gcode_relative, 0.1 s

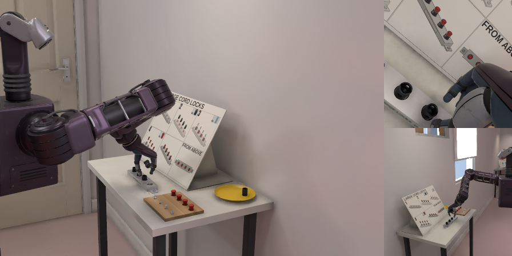R 483 83 46, 0 0 -100, 98 -18 0, 16, tips 13 19 105, 13 60 106, 6 36 62, -9 34 55, -18 33 49. Base. Camera -300 -1129 583, 61 75 -25, 78 -63 2

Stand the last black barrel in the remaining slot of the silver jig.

G91 G1 X3.7 Y-22.0 Z3.6 A-0.4 B0.2 C-0.7 S16.3
